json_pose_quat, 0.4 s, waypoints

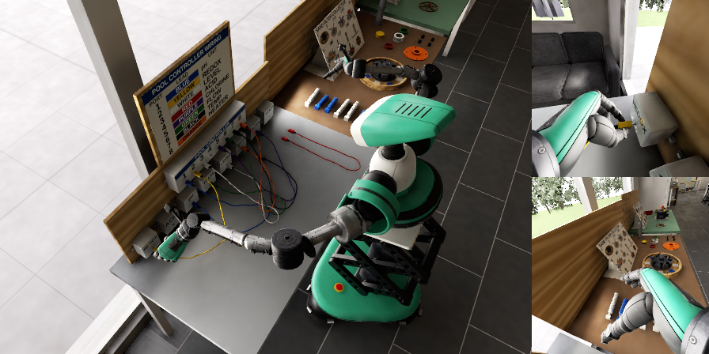R 494 -399 264, 70 1 -71, 1 -100 0, 96, tips 15 -12 123, 21 106 124, 4 106 125, -13 107 122, -28 104 102. L 659 621 72, 59 5 -80, 9 -100 1, 3, tips 13 -34 124, 16 -59 125, 7 -45 64, -10 -43 57, -21 -41 52. Base. Camera -14 975 1353, 32 -52 -79, -85 -52 0
{"right": {"position": [0.494, -0.399, 0.264], "rotation": [0.003, -0.925, -0.002, -0.381], "gripper": 0.096, "thumb": [0.015, -0.012, 0.123], "index": [0.021, 0.106, 0.124], "middle": [0.004, 0.106, 0.125], "ring": [-0.013, 0.107, 0.122], "little": [-0.028, 0.104, 0.102]}, "left": {"position": [0.659, 0.621, 0.072], "rotation": [0.011, -0.948, -0.045, -0.314], "gripper": 0.003, "thumb": [0.013, -0.034, 0.124], "index": [0.016, -0.059, 0.125], "middle": [0.007, -0.045, 0.064], "ring": [-0.010, -0.043, 0.057], "little": [-0.021, -0.041, 0.052]}, "base": [0.000, 0.000, 0.000]}

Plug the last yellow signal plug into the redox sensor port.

{"right": {"position": [0.495, -0.399, 0.263]}, "left": {"position": [0.660, 0.621, 0.071], "rotation": [0.011, -0.948, -0.044, -0.314], "gripper": 0.000, "thumb": [0.018, -0.050, 0.119], "index": [0.019, -0.043, 0.119], "middle": [0.007, -0.045, 0.063], "little": [-0.022, -0.042, 0.051]}}
